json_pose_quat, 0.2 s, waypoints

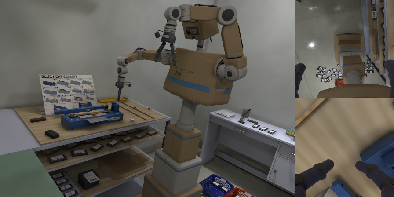R 253 -523 139, 1 0 -100, 54 84 0, 35, tips 0 -26 146, 0 25 147. L 340 58 526, 0 0 -100, 0 -100 0, 126, tips 0 75 146, 0 -74 147. Base. Camera 1067 882 600, -60 -76 -25, -80 58 15
{"right": {"position": [0.253, -0.523, 0.139], "rotation": [0.003, 0.281, 0.960, 0.000], "gripper": 0.035, "thumb": [0.000, -0.026, 0.146], "index": [0.000, 0.025, 0.147]}, "left": {"position": [0.340, 0.058, 0.526], "rotation": [0.001, -1.000, 0.000, 0.001], "gripper": 0.126, "thumb": [0.000, 0.075, 0.146], "index": [0.000, -0.074, 0.147]}, "base": [0.000, 0.000, 0.000]}

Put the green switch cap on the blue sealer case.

{"right": {"position": [0.092, -0.583, 0.134], "rotation": [0.003, 0.048, 0.999, 0.000]}, "left": {"position": [0.341, 0.059, 0.526], "rotation": [0.000, -1.000, 0.000, 0.001]}, "base": [-0.001, 0.000, 0.000]}
